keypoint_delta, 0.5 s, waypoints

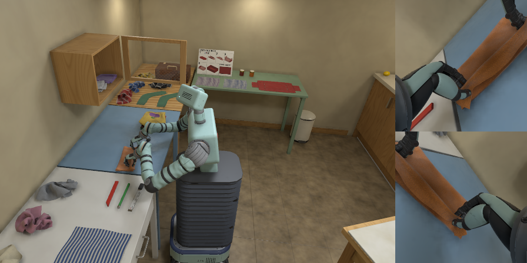R -388 1199 1626, -5 100 0, -100 -5 -6, 6, tips 13 29 105, 18 47 106, 3 49 105. L -387 1201 1447, -8 99 6, 99 8 -8, 15, tips 13 -25 105, 17 -54 105, 3 -52 105. Base. Camera 1227, 3 54 84, 100 -5 0

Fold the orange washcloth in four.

R501500501492500498504500498t500504499i500494499m500489500 L500499501485500500515502498t499491500i500509500m500510500 B500500500
